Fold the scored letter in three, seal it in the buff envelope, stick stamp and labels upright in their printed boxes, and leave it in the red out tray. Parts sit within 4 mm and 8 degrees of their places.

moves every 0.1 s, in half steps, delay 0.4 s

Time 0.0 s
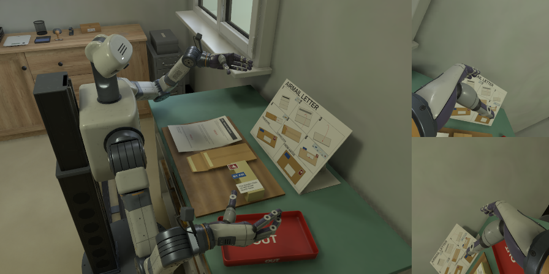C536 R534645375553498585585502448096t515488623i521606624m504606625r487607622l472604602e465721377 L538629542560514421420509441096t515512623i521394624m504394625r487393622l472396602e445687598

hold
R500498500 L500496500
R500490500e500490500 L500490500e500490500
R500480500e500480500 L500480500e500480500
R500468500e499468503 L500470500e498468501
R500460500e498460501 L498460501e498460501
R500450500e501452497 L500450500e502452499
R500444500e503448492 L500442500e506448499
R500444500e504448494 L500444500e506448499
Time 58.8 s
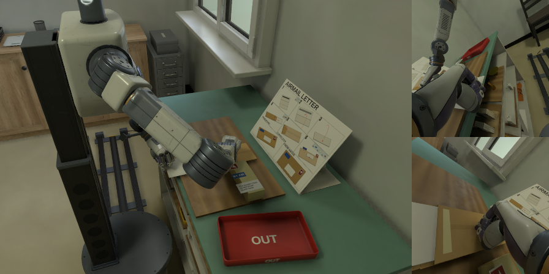C536 R527705494507594534519465592000t521543580i518542623m506544575r490540566l478539560e506624388 L466709475526593473436537567000t521456580i517453624m507456574r490460566l477462559e418663584

L556496519
Ri499502500 L556494519
Ri498503500 L556494517
L556496517
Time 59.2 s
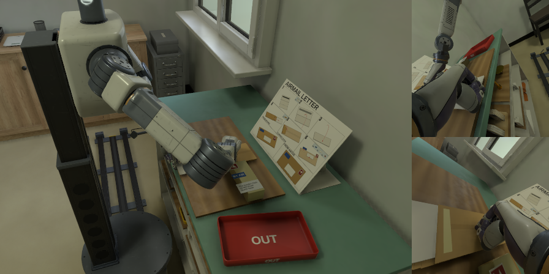C536 R527705494507594534519465592000t521543581i518543623m506544575r490540566l478539560e506624388 L478708479526593473436537567000t521456580i517453624m507456574r490460566l477462559e428659587

Ri498504501 L554498518
L552498519
Ri498504501 L554496518e536476508
Ri498504501 L552498519
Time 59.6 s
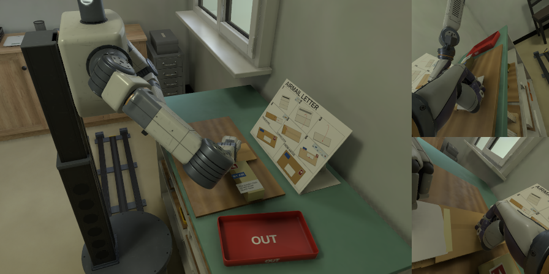C536 R527705494507594534519465592000t521543581i518543623m506544575r490540566l478539560e506624388 L488707482525593473436537567000t521456580i517454624m507456574r490460566l477462559e434656589

Ri498501500 L550500520i499496501
Ri498501500 L541504519i499492503
Ri498501500 L529506516i499491503
Li498490503
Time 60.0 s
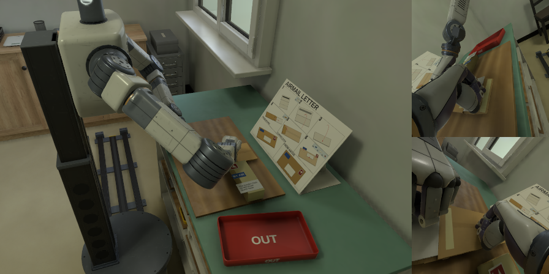C536 R528704494507594534519465592000t521543581i517547624m506544575r490540566l478539560e506624388 L496707484525593472436538567000t521456580i518457623m507456574r490460566l477462559e439653590

Li498492503
hold
Ri499498499 L512506508i498492503
Ri499497499 Li498489503
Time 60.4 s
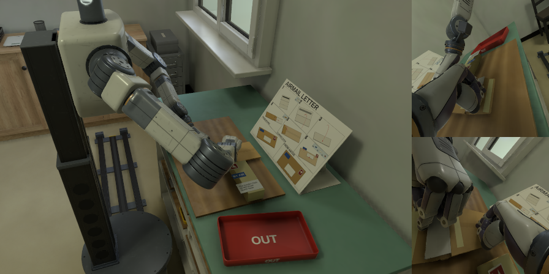C536 R528704494508594535519465592000t521544580i517550625m506544575r490540566l478539560e506624388 L501706486525593471436538567000t521457580i518458623m507456574r490460566l477462559e443650590

L508508508
L502508506
Ri500496499 L500506504
Ri500495498 L498506501i498489503
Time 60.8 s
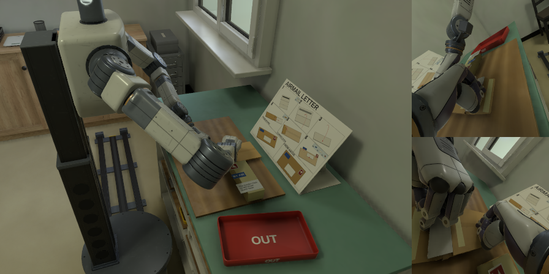C536 R528704494508594535519465592000t521544580i517551625m506544575r490540566l478539560e505624388 L501706486525593472436538567000t521456580i518457623m507456574r490460566l477462559e443650590

L496506500i498488503
Ri500494498 L492506497
R498512494i501491497 L489506496i498488503
R501502497i500494498 L489504494i499493502
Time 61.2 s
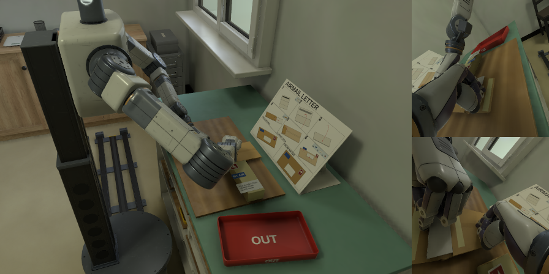C536 R528704494508593535519464592000t521544580i517550625m506544575r490540566l478539560e505624388 L500706486525593472436538567000t521456580i518455624m507456574r490460566l477462559e443650590

R509494500 Li500501500
R518484505 Li501505499
R535478515i499499500
R555480522i500502501
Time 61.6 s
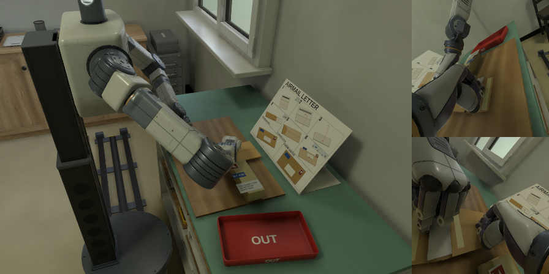C536 R527705494507594534519465592000t521544580i517548625m506544575r490540566l478539560e505624388 L499707486526593473436537567000t521456580i516447626m507456574r490460566l477462559e441651590

R575488531 L500502500
R587496534
R592500536i500502501
R594502535
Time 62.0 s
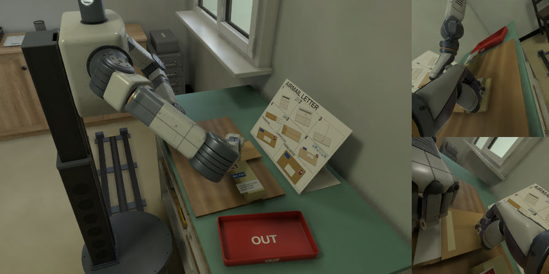C536 R532702496507594533519466592000t521544580i518545623m506544575r490540566l478539560e509621390 L498707486526593473436537567000t521456580i517453624m507456574r490460566l477462559e441651590

R591502534
R582504532e517498580
R559514525e505522550
R532526512e498540525
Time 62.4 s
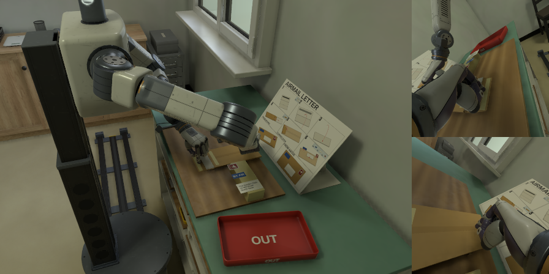C536 R549701502507594534519466592000t521544580i518547624m506544575r490540566l478539560e521608407 L498707486525593473436537567000t521456580i518453624m507456574r490460566l477462559e441651590

R512532503e493540509
R504532500e491536504
R500524500e492524501
Re495512498
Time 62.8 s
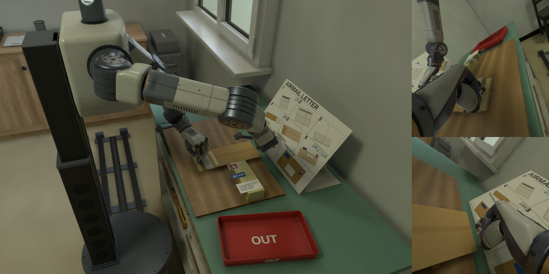C536 R563703508506594533519466592000t521544580i518547624m506544575r490540566l478539560e525606423 L498707486525593473436537567000t521456580i518453624m507456574r490460566l477462559e441651590

hold
R500502500
hold
hold
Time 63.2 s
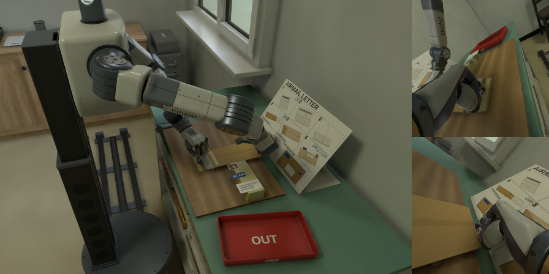C536 R564708508507594533519466592000t521544580i518547624m506544575r490540566l478539560e524613425 L498707486525593473436537567000t521456580i518453624m507456574r490460566l477462559e441651590

hold
R495498498 L503498503
R490494498 L509496505
R488494497 L512496508
R486498497 L511500506
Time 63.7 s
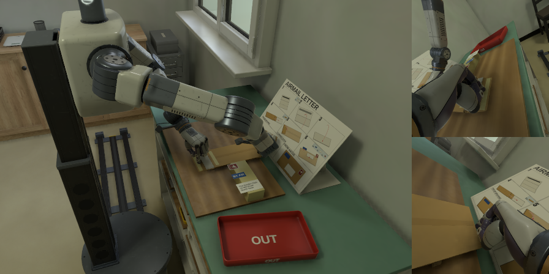C536 R564708508507594533519466592000t521544580i518547624m506544575r490540566l478539560e523614425 L498707486525593473436537567000t521456580i518453624m507456574r490460566l477462559e441651590

R484500494 L508500503
R484502494
R487500495
R487500495
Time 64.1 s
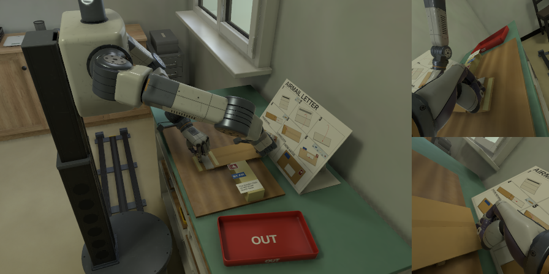C536 R562707508507594533519466592000t521544580i518547624m506544575r490540566l478539560e523613423 L500706487525593473436537567000t521456580i518453624m507456574r490460566l477462559e442650590

hold
hold
hold
hold
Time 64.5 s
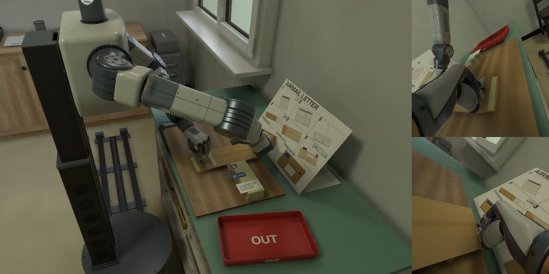C536 R560707507507594533519466592000t521544580i518547624m506544575r490540566l478539560e523613420 L501706487525593473436537567000t521456580i518453624m507456574r490460566l477462559e442650591

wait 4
R496500500 L503502503
R492500497 L508502503
R489500496 L511500504
R489502496i499500500 L511500504
hold
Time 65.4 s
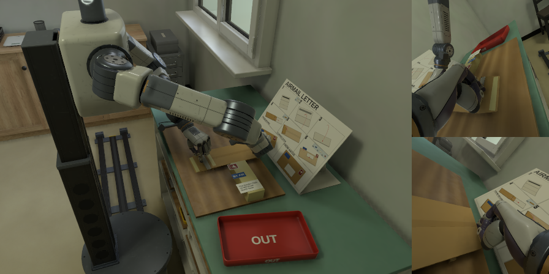C536 R559707507507594533519466592000t521544580i518547624m506544575r490540566l478539560e523613419 L501706487525593473436537567000t521456580i518453624m507456574r490460566l477462559e442650590

hold
L500502500i499498501
hold
Li499497501
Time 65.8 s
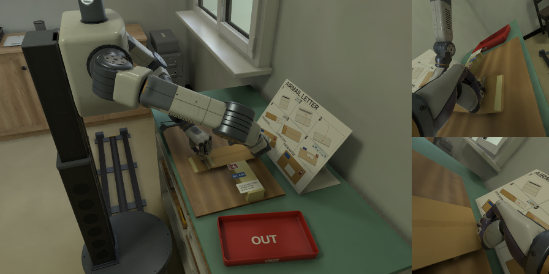C536 R557708506507594533519466592000t521544580i517549625m506544575r490540566l478539560e522614417 L503706488525593473436537567000t521456580i518453624m507456574r490460566l477462559e443649591

R500496500 L495498498500498500500i499498501
R503492501i500498499 L485490496499496498500
R504486500 L474486490495490493500
R503480501i500499500 L467492488492482486500i500501500e418556483
R496480500 L461500486488476483500
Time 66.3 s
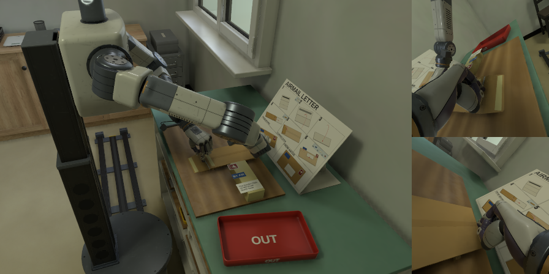C536 R557708506507594533519466592000t521544580i517549625m506544575r490540566l478539560e522614417 L503706488525593473436537567000t521456580i517452625m507456574r490460566l477462559e443649591

R490486498 L459502487488474481500
R484492494i500501500 L462504488488472481500
R482498493500498500500 L461504486488472481500
R480504494 L461504486489472481500
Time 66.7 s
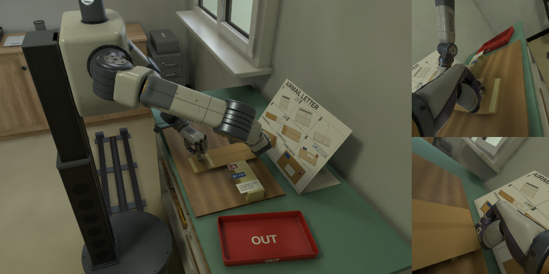C536 R557705506507594533519466592000t521544580i517547624m506544575r490540566l478539560e523612417 L498704486533590472433543560000t521456580i517451625m507456574r490460566l477462559e435655589

R488510497 L462504488489472481500e374528422
R493512499 L466506491490476482500
R500512500 L473510492492482486500
R501510502i499504501 L484510494496488491500
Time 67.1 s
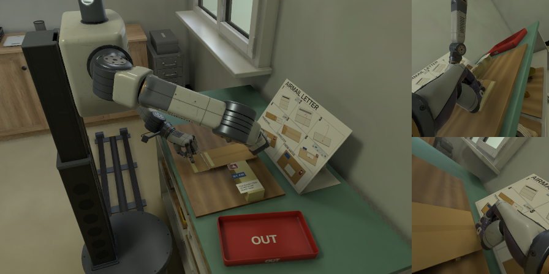C536 R554704505507594533518466592000t521544580i517548624m506544575r490540566l478539560e522611413 L490705483551582472429558541000t521456580i517453624m507456574r490460566l477462559e403669576

R503510501 L494506496e478502479
R500508500
R502508499i500496499
R500508500i501495499
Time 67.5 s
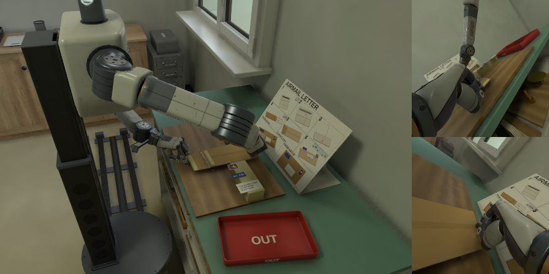C536 R553705505507594533518466592000t521544580i517548624m506544575r490540566l478539560e521613413 L485706482561575475430566529000t521456580i517453624m507456574r490460566l477462559e389671566

hold
Ri501496499
hold
Ri500496498
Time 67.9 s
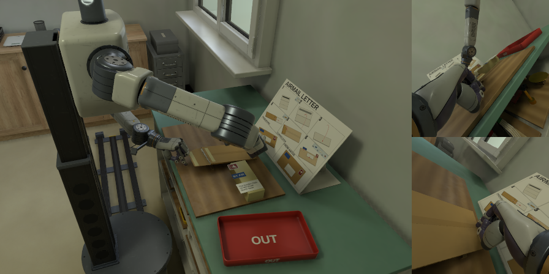C536 R553706505507594534518466592000t521544580i517551625m506544575r490540566l478539560e521614413 L484706481562575476430566527000t521456580i517453624m507456574r490460566l477462559e386671563

L503500501
L511498504
Ri501495499 L523496507
L526492509
Ri501494498 L523486507
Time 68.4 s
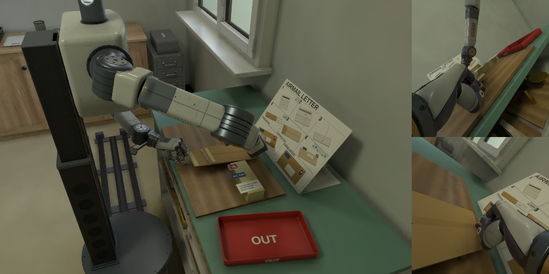C536 R553706505507594534518465592000t521544580i517549625m506544575r490540566l478539560e521614414 L484706481562575476430566527000t521456580i517453624m507456574r490460566l477462559e387671563

L515476504
L511470504
L511466506
Ri501494497 L518464507
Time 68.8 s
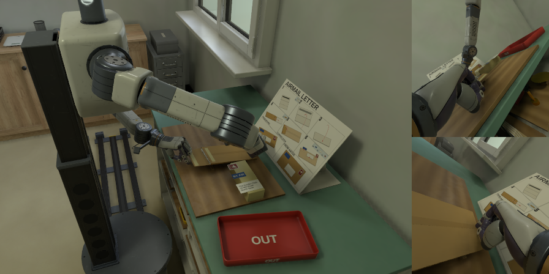C536 R553706505507594534518465592000t521544580i517549625m506544575r490540566l478539560e521614414 L488705483562575476430566527000t521456580i517453624m507456574r490460566l477462559e388672564

Ri501493497 L528464510502502504500
L538468512503506507500
Ri501493497 L547476517506510513500
Ri501492497 L551484517507514517500
